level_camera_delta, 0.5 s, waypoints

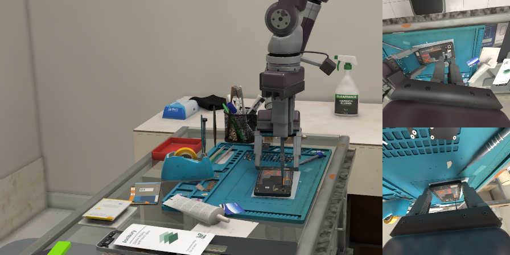R 177 461 1357, -12 80 -59, 98 0 -19, 74. L 173 347 1234, 0 100 0, -56 0 -83, 14. Base. Camera 486, -1 26 96, 100 3 0

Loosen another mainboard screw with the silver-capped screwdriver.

R500500500500500500494 L500500501500625500486 B500500500
